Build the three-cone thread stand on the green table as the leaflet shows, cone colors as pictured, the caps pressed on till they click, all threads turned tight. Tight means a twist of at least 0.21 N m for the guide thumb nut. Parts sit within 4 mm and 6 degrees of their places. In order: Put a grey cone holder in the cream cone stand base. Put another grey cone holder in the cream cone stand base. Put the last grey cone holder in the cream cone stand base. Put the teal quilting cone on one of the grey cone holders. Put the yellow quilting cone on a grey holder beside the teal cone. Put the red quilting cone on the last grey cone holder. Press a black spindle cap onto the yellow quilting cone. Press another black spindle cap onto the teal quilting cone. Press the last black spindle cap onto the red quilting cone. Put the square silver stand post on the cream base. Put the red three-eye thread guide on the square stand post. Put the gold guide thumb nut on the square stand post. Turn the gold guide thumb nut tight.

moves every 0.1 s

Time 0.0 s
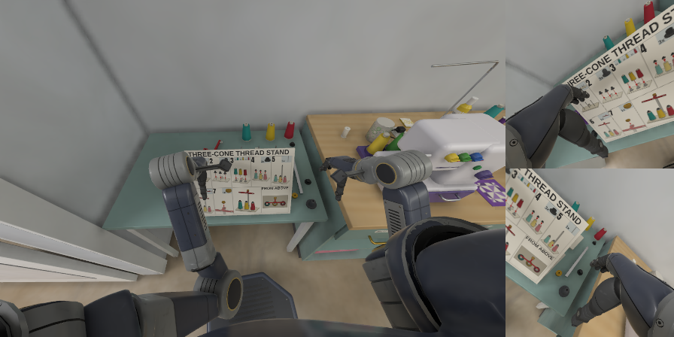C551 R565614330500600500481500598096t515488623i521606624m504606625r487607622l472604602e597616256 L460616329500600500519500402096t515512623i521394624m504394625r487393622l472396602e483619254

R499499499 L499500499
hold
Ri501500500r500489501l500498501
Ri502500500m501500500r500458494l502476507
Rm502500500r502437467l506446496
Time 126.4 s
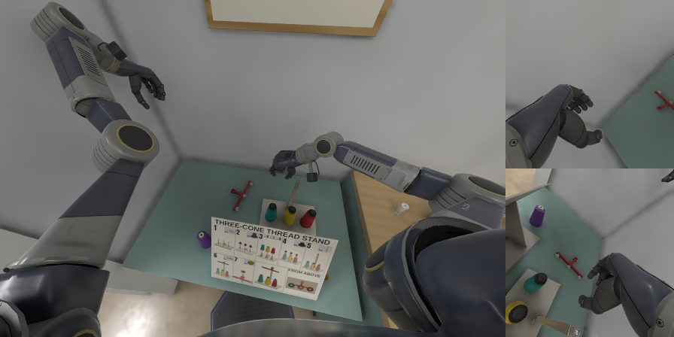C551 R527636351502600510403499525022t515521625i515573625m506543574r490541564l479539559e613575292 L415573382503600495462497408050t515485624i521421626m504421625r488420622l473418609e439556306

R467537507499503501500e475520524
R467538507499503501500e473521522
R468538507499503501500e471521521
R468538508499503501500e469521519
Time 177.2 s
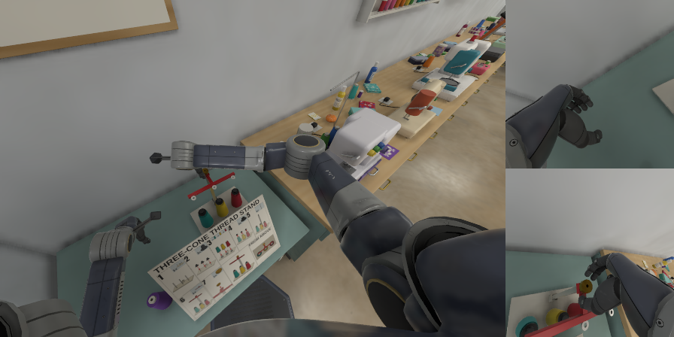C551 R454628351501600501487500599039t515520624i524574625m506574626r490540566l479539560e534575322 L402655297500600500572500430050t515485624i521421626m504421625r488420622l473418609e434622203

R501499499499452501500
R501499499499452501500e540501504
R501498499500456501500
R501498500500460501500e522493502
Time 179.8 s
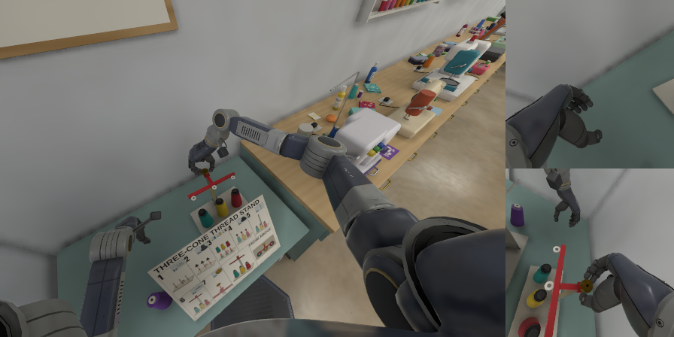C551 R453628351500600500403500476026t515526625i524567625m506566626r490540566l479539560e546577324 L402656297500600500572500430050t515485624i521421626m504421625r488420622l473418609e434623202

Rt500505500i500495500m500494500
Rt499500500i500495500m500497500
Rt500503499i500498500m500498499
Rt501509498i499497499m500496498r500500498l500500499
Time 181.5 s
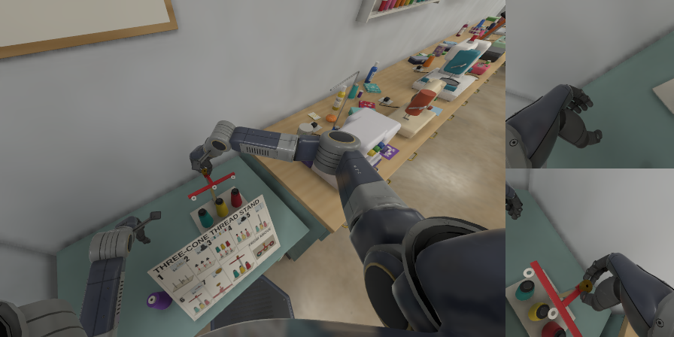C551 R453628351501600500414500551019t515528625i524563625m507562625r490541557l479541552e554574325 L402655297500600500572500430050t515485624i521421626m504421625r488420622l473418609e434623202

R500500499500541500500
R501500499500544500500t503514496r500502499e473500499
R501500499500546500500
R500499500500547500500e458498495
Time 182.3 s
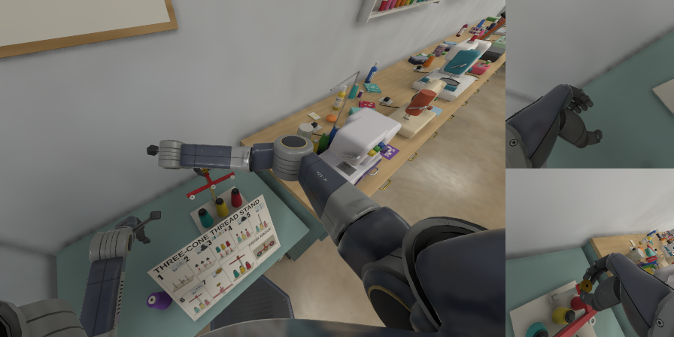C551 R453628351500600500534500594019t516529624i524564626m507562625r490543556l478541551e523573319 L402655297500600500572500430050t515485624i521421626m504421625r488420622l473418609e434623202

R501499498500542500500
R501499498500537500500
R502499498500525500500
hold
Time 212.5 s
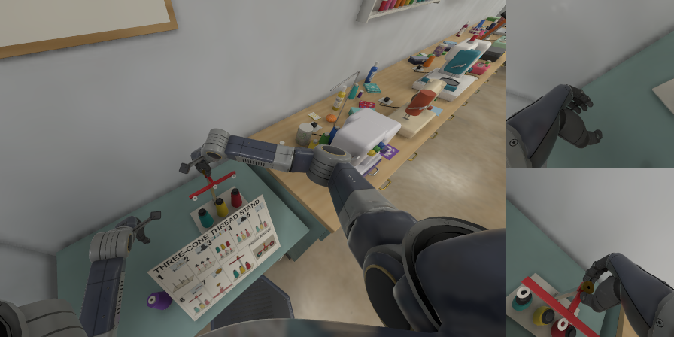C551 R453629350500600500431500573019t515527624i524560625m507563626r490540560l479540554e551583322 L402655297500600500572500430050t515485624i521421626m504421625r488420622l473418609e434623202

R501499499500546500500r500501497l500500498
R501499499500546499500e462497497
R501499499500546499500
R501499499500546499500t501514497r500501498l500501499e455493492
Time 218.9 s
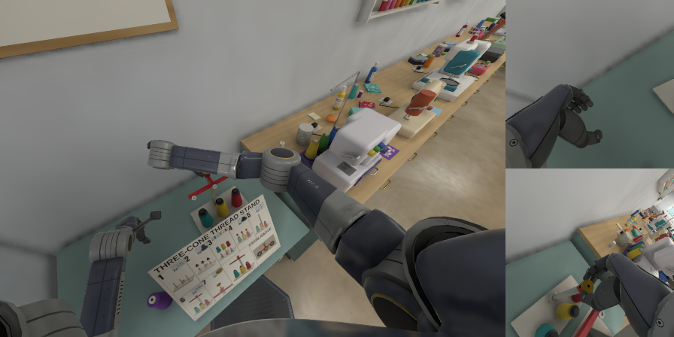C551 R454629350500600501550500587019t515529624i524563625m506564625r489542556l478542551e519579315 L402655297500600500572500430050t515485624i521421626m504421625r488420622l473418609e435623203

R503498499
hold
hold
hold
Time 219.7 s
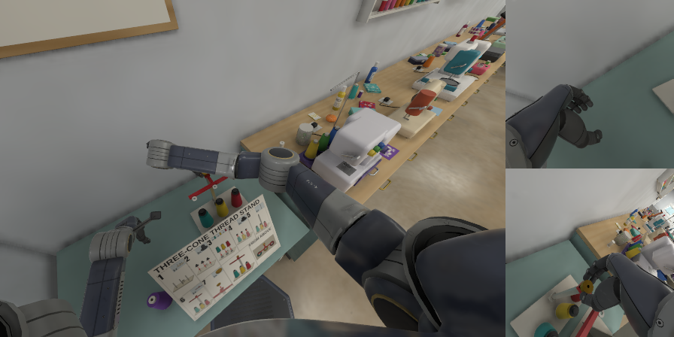C551 R454628350500600500550500587023t515527625i524564625m506566626r489542556l478542551e518578314 L402655297500600500572500430050t515485624i521421626m504421625r488420622l473418609e434623202

R501499499500491500500t500497500i500504500m500504500e509498505
R502499499500480500500t500493500i500508500m500508500r500499502l500499501
R502500499500469500500t500493500i500508500r501497503l501498505
R502500499500460500500r500499506l500499503e540502514
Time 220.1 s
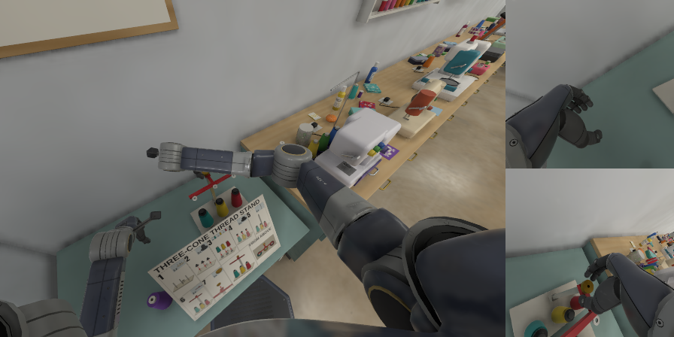C551 R453628350501600500515500599038t515520625i524573626m506573626r490540559l478540554e526579318 L402655297500600500572500430050t515485624i521421626m504421625r488420622l473418609e434623203

R502499499499456501500m500502499r500499504l501499505
R502499499499456501500l501499504
R501500499500456500500r500500502e539502505
R500500499500456500500r500500502l500499502
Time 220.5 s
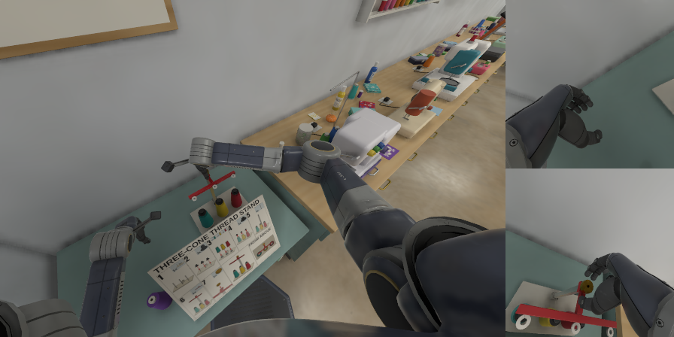C551 R453629350501600500449500586040t515519625i524574626m506575625r490540563l479539558e544580323 L402656297500600500572500430050t515485624i521421626m504421625r488420622l473418609e434623202

R501499499500456501500r500500502e530499502
R501499499499456501500r500500502l500500501e523493503
R501499500500459501500r500500502
R501498501500462501500
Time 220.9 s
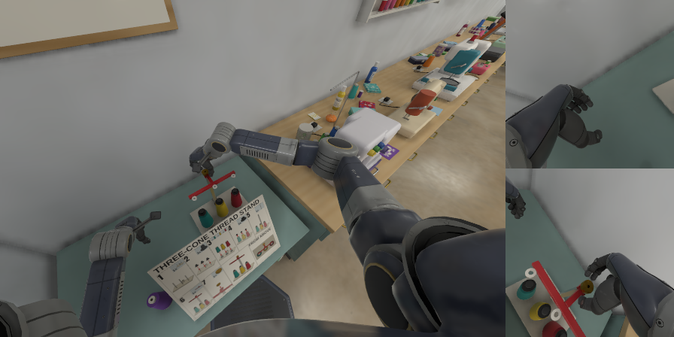C551 R454628350501600500407501537040t515519625i524574626m506575625r490540565l478539559e554578324 L402655297500600500572500430050t515485624i521421626m504421625r488420622l473418609e434623202

R501499500499463501500
R500499499499463501500
R500500499500461500500e477499500
R501500500501458500500
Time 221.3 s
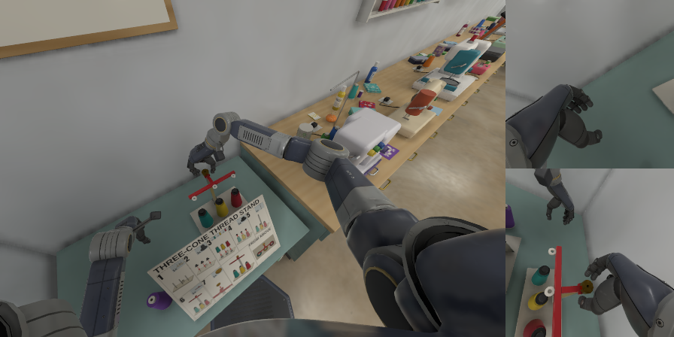C551 R453628350501600500402501479040t515519625i524574626m506575625r490540566l478539559e548579323 L402655297500600500572500430050t515485624i521421626m504421625r488420622l473418609e434623202

R501499499500463501500
R500499498500480501500
hold
hold
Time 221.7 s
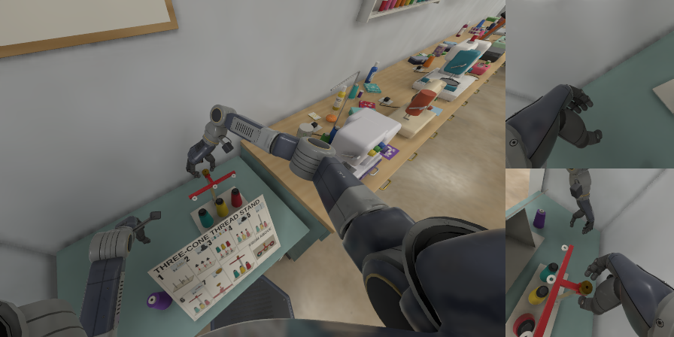C551 R453628350500600500411499455040t515519625i524574626m506575625r490540566l478539559e540578323 L402655297500600500572500430050t515485624i521421626m504421625r488420622l473418609e434623202

hold
hold
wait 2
R502499500
hold
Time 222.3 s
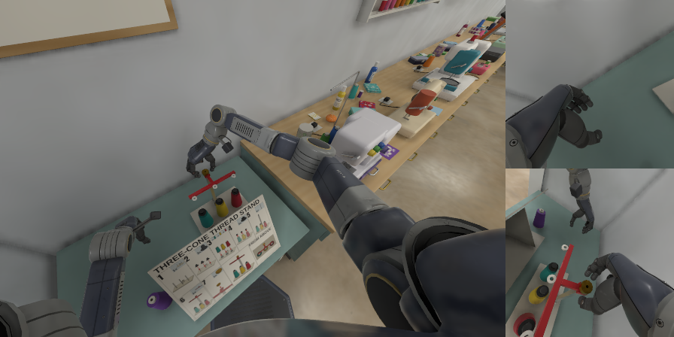C551 R453628350500600500411500455040t515519625i524574626m506575625r490540566l478539559e539577323 L402655297500600500572500430050t515485624i521421626m504421625r488420622l473418609e434623202

R502499499
hold
Rt500503500i500497500m500498500
R501500498t500506500i500494500m500495500
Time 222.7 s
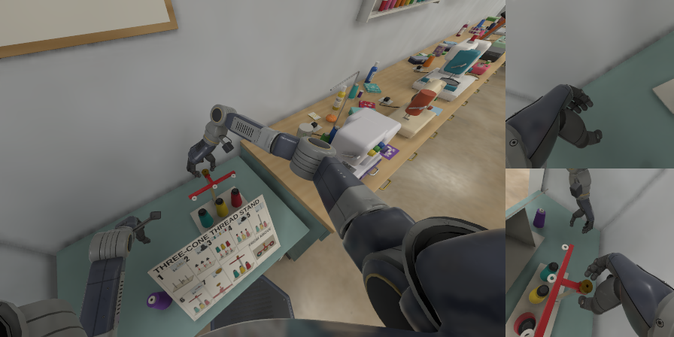C551 R454628350500600500411500455037t515521625i524572626m506574625r490540566l478539559e540578323 L402655297500600500572500430050t515485624i521421626m504421625r488420622l473418609e434623202

hold
R502500499t500505500i500494500m500495500
Rt500505500i500494500m500495500
Rt500505500i500494500m500496500
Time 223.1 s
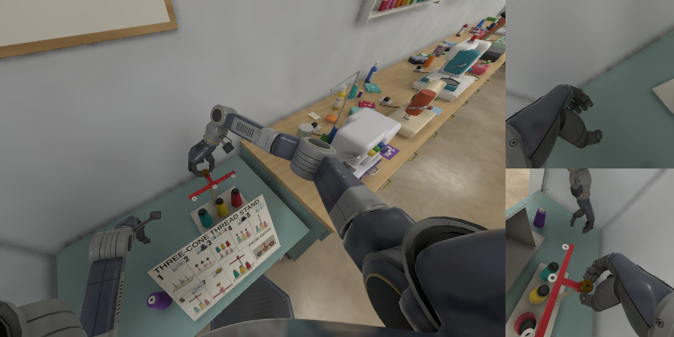C551 R454628350500600500411500455024t515527625i524565626m506567625r490540566l478539559e540578323 L402655297500600500572500430050t515485624i521421626m504421625r488420622l473418609e434623202

Rt500505500i500494500m500495500
R501499499500506500500t500500499i499499499m500495500
R500500500500514500500t500500499i499500499m500495500
R501500500500526499500t500507499i499495499m500500499e523503501
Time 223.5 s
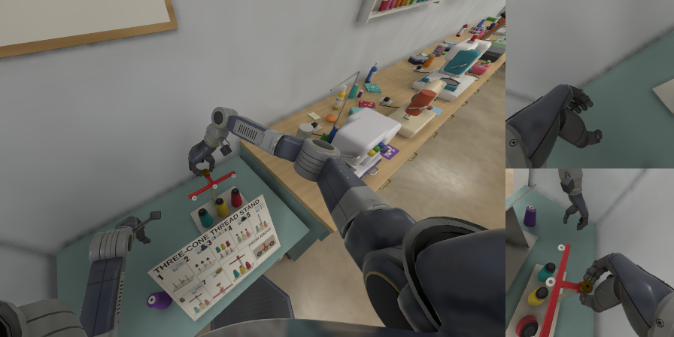C551 R454629350500600500405500470023t515525625i524564625m506563626r490540566l478539559e543579323 L402655297500600500572500430050t515485624i521421626m504421625r488420622l473418609e434623202

R501499499500537500500t501513498i500493499m500499499r500501499l501500499
R501499498500540501500t502517496i499491498m500496498r500500497l501500497
R501500498500540501500t503516496m500493497r500500497e517503499
R501499498500540500500t504515496r500500497l501500497e505514495
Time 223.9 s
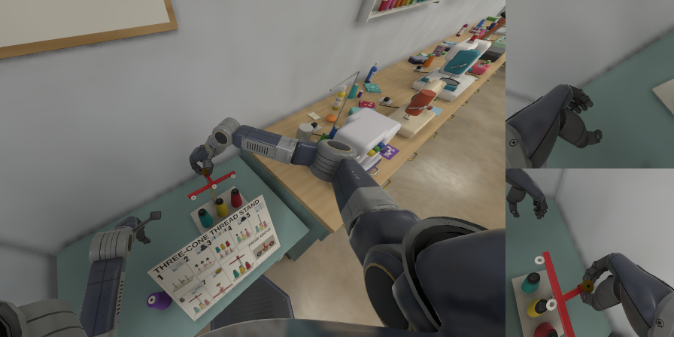C551 R453629350500600500404500529019t513529625i524562626m506565625r490540563l479539557e553580323 L402655297500600500572500430050t515485624i521421626m504421625r488420622l473418609e434623202

R500499498500541500500r500500497e494524491
R500499499500543500500l501501498
R501499500500545500500r500500497l500500498
R501499500500546500500
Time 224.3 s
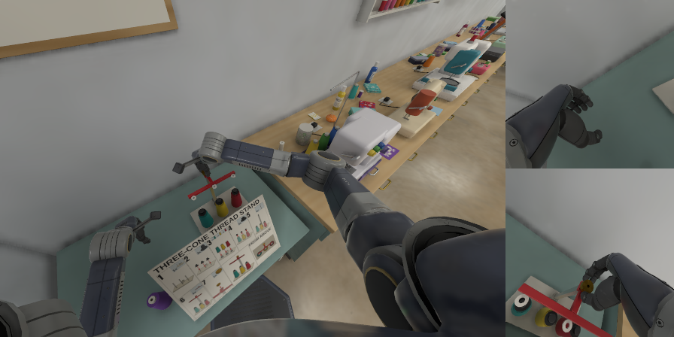C551 R453629350499600500443500582020t514529625i524562626m507564625r490540559l479540554e549587320 L402655297500600500572500430050t515485624i521421626m504421625r488420622l473418609e434623202

R501499499500546499500t504515496r500501497l500500498
R501499499500539499500
R501499499500521499500
Rt504513497r500501499l500501499
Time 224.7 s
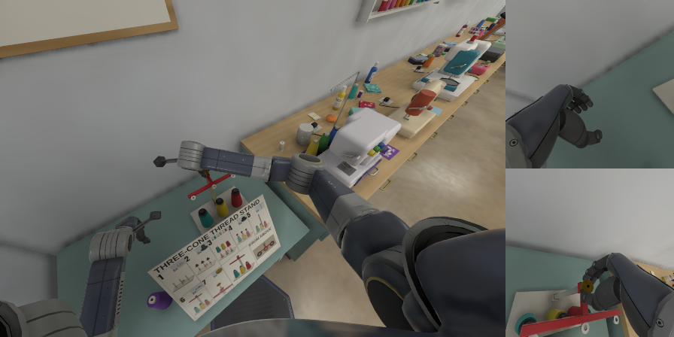C551 R454629350500600500484500599020t514529625i524562626m507564625r490541557l479540552e537587318 L402655297500600500572500430050t515485624i521421626m504421625r488420622l473418609e434623203

Rt503511497i499494498m499495498
Rr499501499l500501499
Rr499501499l500501499
Rr500502499
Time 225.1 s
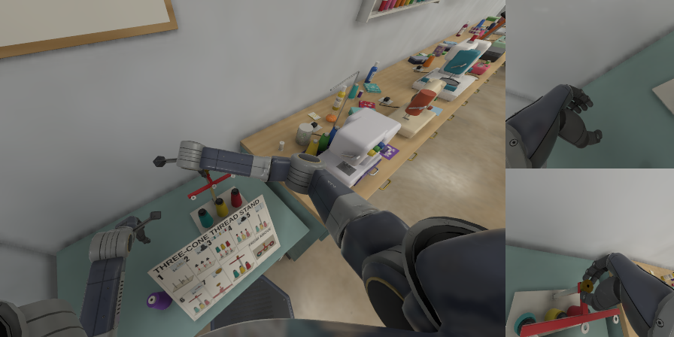C551 R453629350500600500484500599020t515529625i525562626m506564625r490542556l478541551e536587318 L402655297500600500572500430050t515485624i521421626m504421625r488420622l473418609e434623202

R500499498
hold
hold
hold
R503498499t502507499i499496499m500497499
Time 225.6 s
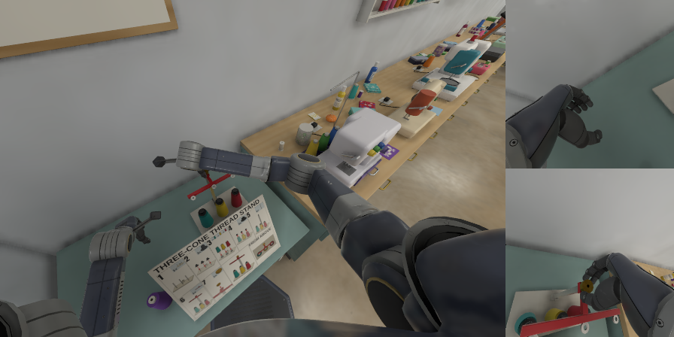C551 R453629350500600500484500599020t515529625i525563626m506564625r490543556l478542551e536587318 L402655297500600500572500430050t515485624i521421626m504421625r488420622l473418609e434623202

Rt500501500i500499500m500499500
R503498498t500499500i500501500m500501500
R502498498500499500500t500498500i500503500m500503500e503497502
R501499499500491500500t500497500i500504500m500504500e509497503
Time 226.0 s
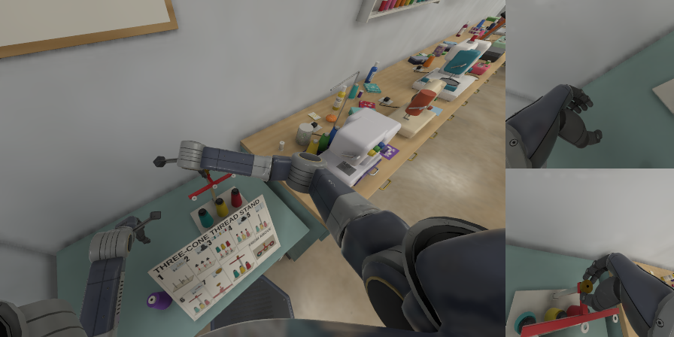C551 R454628350500600500481500598025t515526625i525565626m506566625r490543556l478542551e537587319 L402655297500600500572500430050t515485624i521421626m504421625r488420622l473418609e434623203

R501499499500480500500t500495500i500508500m500506500r500499501l500499501
R502500499500469500500t500493499i499509499m500507500r500499502
R502500499500462500500r500498506l501498505e530500503
R502499500500459501500i499503500r500499504l501499504
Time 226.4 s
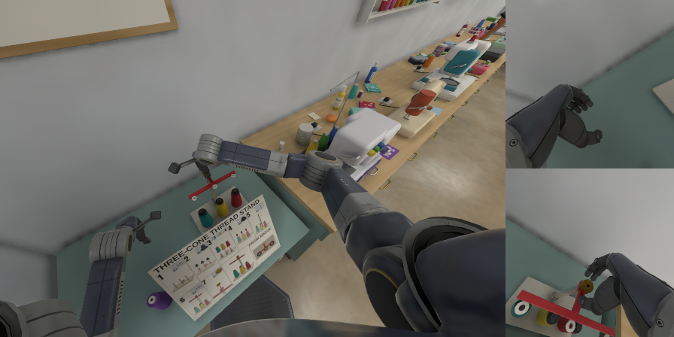C551 R454629350501600500436501577039t515519624i524574625m506574625r490541560l478540554e547587320 L402655297500600500572500430050t515485624i521421626m504421625r488420622l473418609e434623203

R501499500500458501500m501501500r500499506
R501499499500458501500r500499505l500500502
R501499499500459501500
R501499500500460501500l500500502
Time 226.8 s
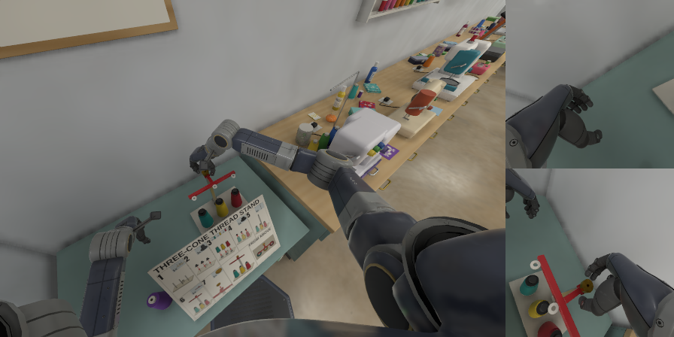C551 R454629350500600500403500524041t515519624i524575626m507574625r490540565l478539557e553586321 L402655297500600500572500430050t515485624i521421626m504421625r488420622l473418609e434623202

R501499500500460500500l500500502
R501499499500459500500
R500499499500459500500l500500502
R500499498500472501500
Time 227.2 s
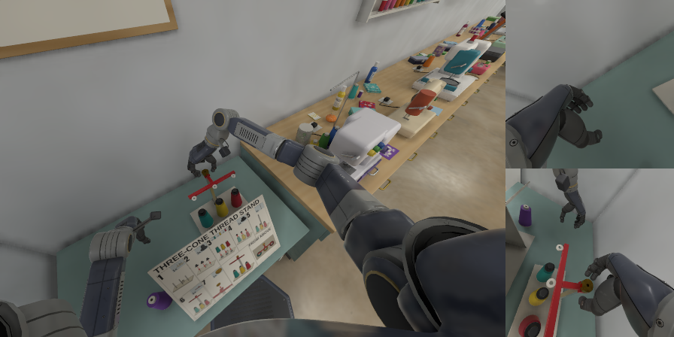C551 R454628350500600500406500465041t515519624i524575626m507574625r490540566l478539559e543583321 L402655297500600500572500430050t515485624i521421626m504421625r488420622l473418609e434623202

R500498498500489501500
hold
hold
hold
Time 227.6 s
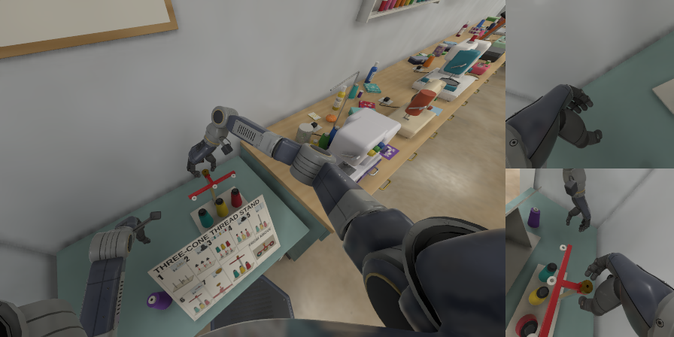C551 R454628350500600500408500461041t515519624i524575626m507574625r490540566l478539560e541582321 L402655297500600500572500430050t515485624i521421626m504421625r488420622l473418609e434623202

hold
R501501499t500504500i500494500m500495500
R502501498e501497502
Rt500504500i500494500m500495500
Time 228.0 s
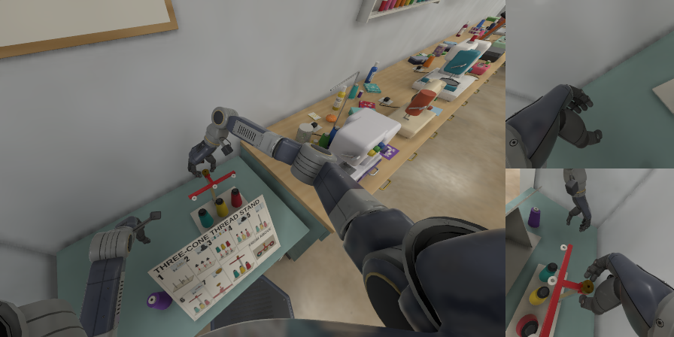C551 R454629350500600500408500461032t515522624i524569626m507570625r490540566l478539560e541582321 L402655297500600500572500430050t515485624i521421626m504421625r488420622l473418609e434623202

Rt500503500i500494500m500495500
Rt500503500i500494500m500495500
Rt500503500i500494500m500495500
Rt500504500i500494500m500495500
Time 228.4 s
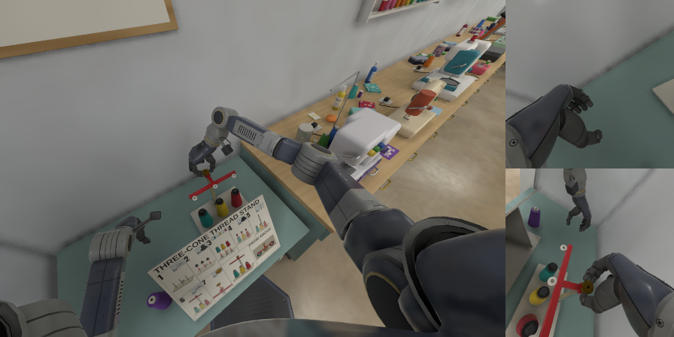C551 R454629350500600500408500461023t515525624i524562626m507564625r490540566l478539560e541581322 L402655297500600500572500430050t515485624i521421626m504421625r488420622l473418609e434623202

Rt500504500i500494500m500495500
Ri500497499m500498499
Rt501515496i499493497m499494497r500500498l501500498
Rt503525492i498489495m499490495r500500497
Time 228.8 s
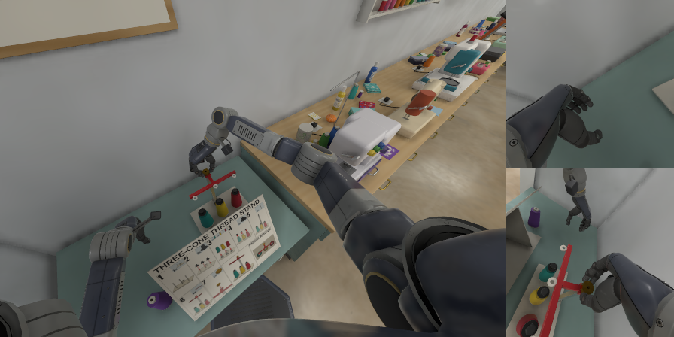C551 R454629350500600500408500461019t515527624i524560625m506562625r490540564l479539559e541581322 L402655297500600500572500430050t515485624i521421626m504421625r488420622l473418609e434623202

Rt503527491i497488495m499489495l501500497
R499499500t503527491i497486495m499487495r500500497
R496499502r500500497l500500498
R495499503500504500500t502526491l500500498
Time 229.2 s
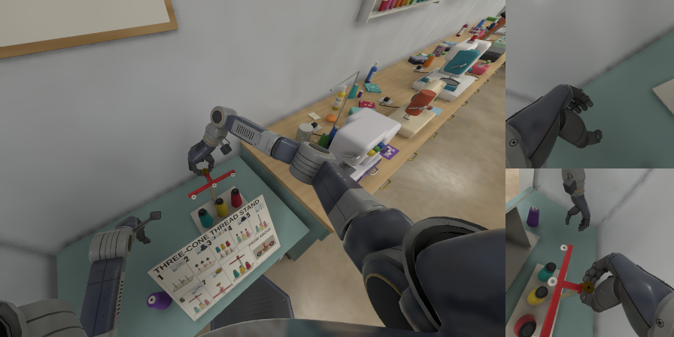C551 R453629351500600500408500462018t515528624i524559625m505562625r491540561l479540556e540581322 L402655297500600500572500430050t515485624i521421626m504421625r488420622l473418609e434623202

R497499501500513500500m500487494r500500497l500501498
R501500499500522500500
R502499498500528500500r499501497l500501498
R502499499501531500500
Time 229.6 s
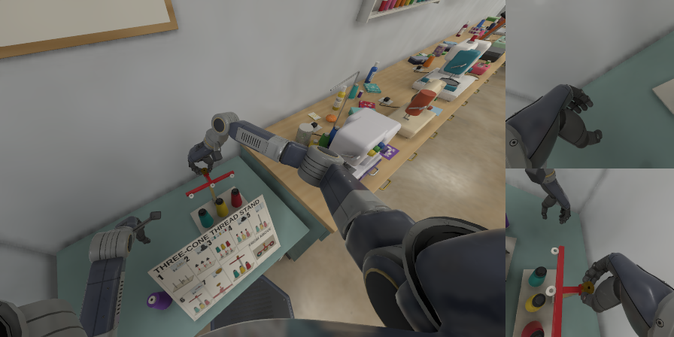C551 R452629351501600500400501497018t513528624i524559625m505562625r490541558l479541553e546584321 L402655297500600500572500430050t515485624i521421626m504421625r488420622l473418609e434623202

R501499499500533500500e518501500
R500499499500525501500t505527491r500501499l500501498
R500499499500512501500
hold
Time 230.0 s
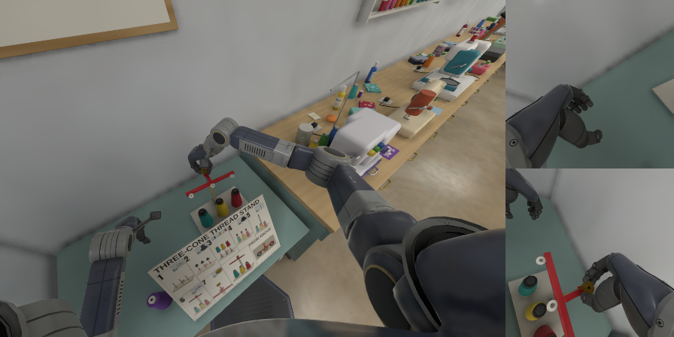C551 R452629351500600500403500526018t513528624i524559625m505562625r490541556l478542551e551584322 L402655297500600500572500430050t515485624i521421626m504421625r488420622l473418609e434623202

Rr500502499
hold
R501499499500504500500
R501499499500513500500
R502499499500522500500
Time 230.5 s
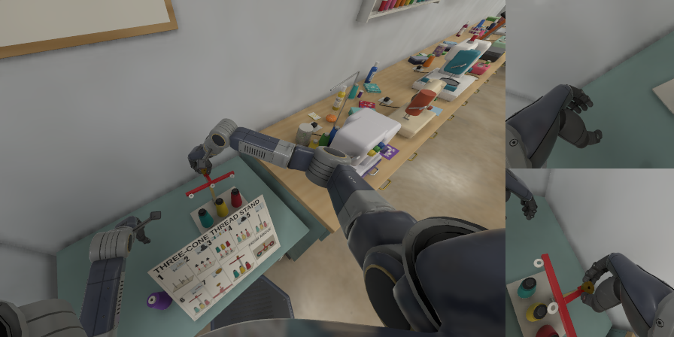C551 R452629351500600500406500535018t513528624i524559625m505562625r490543556l478542551e552584321 L402655297500600500572500430050t515485624i521421626m504421625r488420622l473418609e434623202

R502499498500529500500e497498501
R501499499500525500500
R500499499501512500500
hold
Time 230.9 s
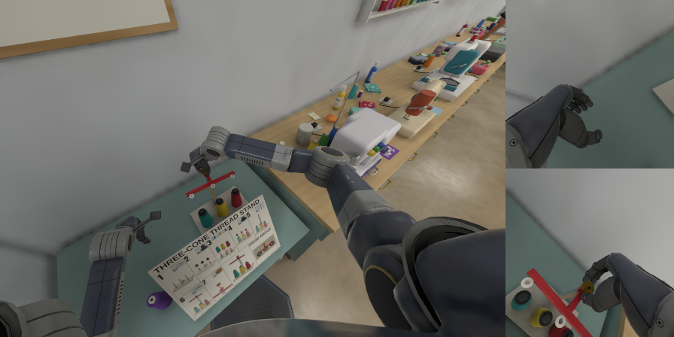C551 R452629351500600500422500563017t513528624i523558625m506562625r490543556l478542551e551584322 L402655297500600500572500430050t515485624i521421626m504421625r488420622l473418609e434623202

hold
hold
Rt507527490m500486493
R501499499500502500500
R501499499500509500500
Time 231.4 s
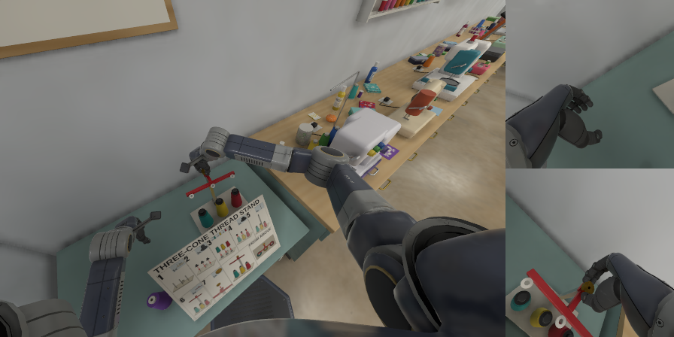C551 R452629351500600500423500563017t513528624i524558625m506562625r490543556l478542551e550584322 L402655297500600500572500430050t515485624i521421626m504421625r488420622l473418609e434623202

R501499499500518500500
R501499498500526500500e486498500
R501499498500529500500
R501499499500519500500
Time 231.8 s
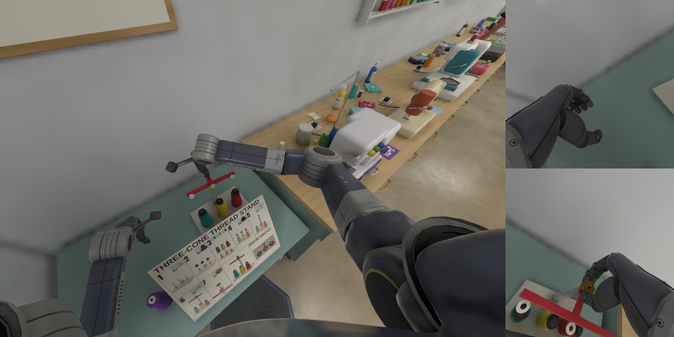C551 R452629351500600500449500586017t513529624i524558625m507563625r490543556l478542551e545584321 L402655297500600500572500430050t515485624i521421626m504421625r488420622l473418609e434623202

hold
hold
Rt508526491i498489496m499484493
hold
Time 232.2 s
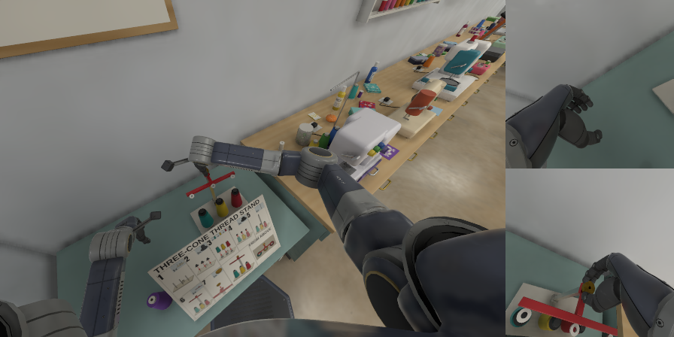C551 R452629351500600500454500589017t512529624i524558625m507564626r490543556l478542551e543584321 L402655297500600500572500430050t515485624i521421626m504421625r488420622l473418609e434623202

hold
R501499499500510500500
R501499499500519500500t509526491
R501499498500526500500
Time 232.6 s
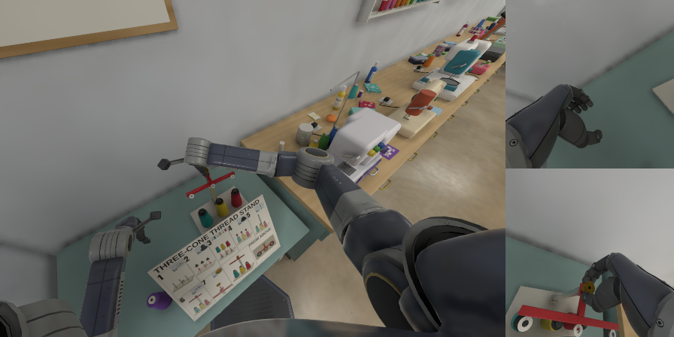C551 R452629351500600500467500594017t513529624i524557625m507564626r490543556l478542551e540584320 L402655297500600500572500430050t515485624i521421626m504421625r488420622l473418609e434623202

R501499498500529500500e473495496
R501499498500520500500
Rt510526490m498482492
hold
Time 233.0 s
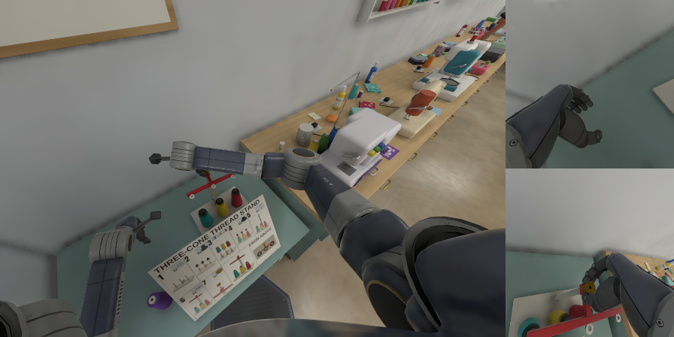C551 R452629351500600500495500600017t511529624i524556625m507565626r490543556l478542551e533583319 L402655297500600500572500430050t515485624i521421626m504421625r488420622l473418609e434623202

hold
Rt509525491i498489496m498480492
Rt497514495m499486494
R502499498500500500500i498491497
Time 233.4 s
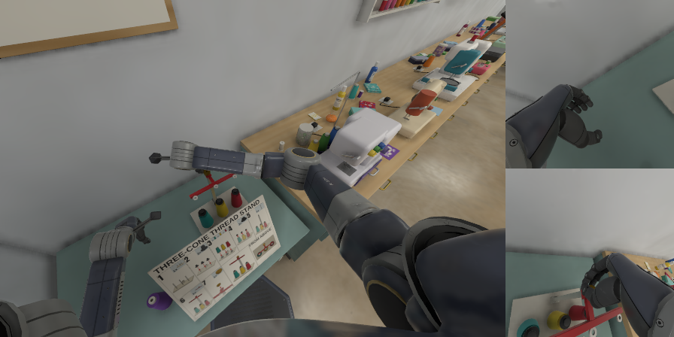C551 R452629351500600500495500600000t521543620i523552624m505559625r490543556l478542551e533583318 L402655296500600500572500430050t515485624i521421626m504421625r488420622l473418609e434622202

Rt497513494i498490496m501487494
Rt498514494i498489496m500486494
hold
Rt497515494
Rt497512495i497491496m500488494r500500501
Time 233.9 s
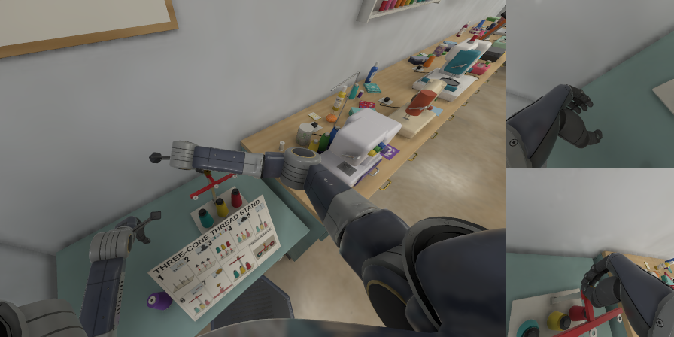C551 R452629351500600501495499600000t521543621i524552624m506557625r490543556l478542551e533583319 L402655296500600500572500430050t515485624i521421626m504421625r488420622l473418609e434622202

Rt496499500i500503500m500499498r500498504l501499503
Rt494481503i501515501m500512500r500497508l501497505
Rt494474503i502521501m500514500r500499505l501498507
Rt495474502i500517501m500516500r500500503
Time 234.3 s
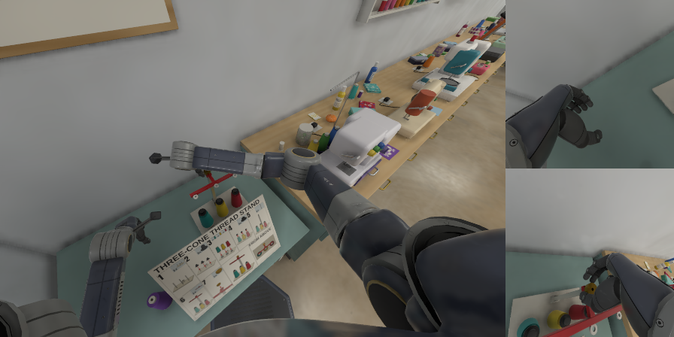C551 R452629351500600500495500600032t515523624i525569626m506570625r490541563l479539557e533583319 L402655297500600500572500430050t515485624i521421626m504421625r488420622l473418609e434622202

Rt498487500i499511500m500510500r500500502l500500503
Rt500498500m500504500
Rr500500502l500500501
Rr500500502
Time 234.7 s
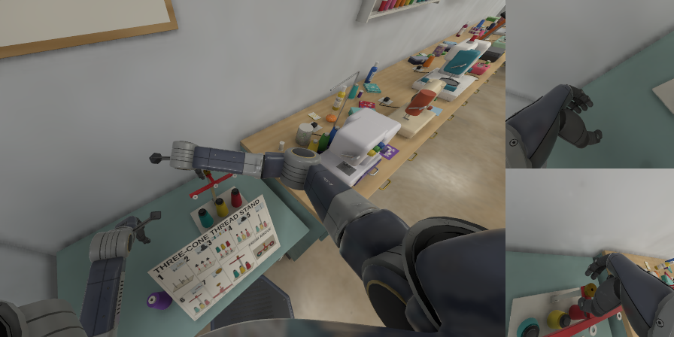C551 R452629351500600500495500600045t515517624i524576625m506577625r490541565l479539559e533583319 L402655297500600500572500430050t515485624i521421626m504421625r488420622l473418609e434623202

hold
hold
R501499499
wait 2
R503499499
R506499497
